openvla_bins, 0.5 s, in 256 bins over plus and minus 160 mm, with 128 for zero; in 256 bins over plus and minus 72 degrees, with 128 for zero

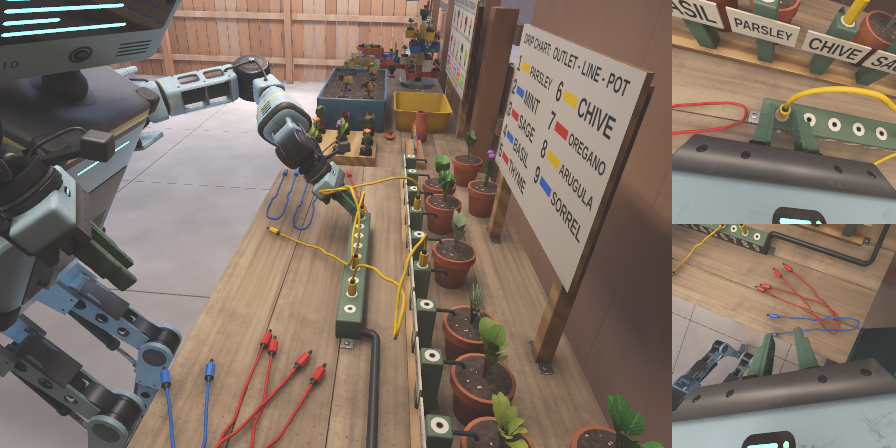R -249 53 505, 40 67 63, 46 45 -77, 27. L 53 -35 1060, 70 65 28, -12 50 -86, 24. Base. Camera 1370, 2 -86 -50

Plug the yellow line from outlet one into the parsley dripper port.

128 128 128 128 128 128 63 122 122 125 128 128 128 57 128 128 128
